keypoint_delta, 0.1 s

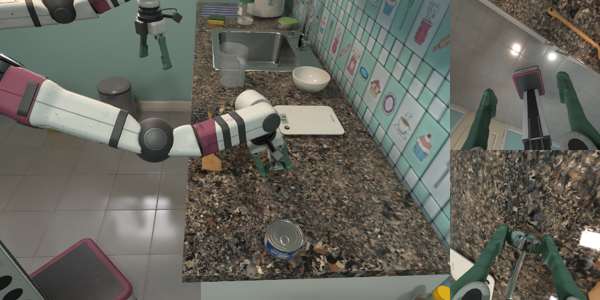R 163 576 595, 39 92 2, -92 39 -5, 54. L -196 418 891, 0 100 0, 74 0 -67, 100. Camera 629, 3 66 75, 100 -5 0

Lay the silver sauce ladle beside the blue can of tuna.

R495501450491504501508496501 L500499499500501500500501500
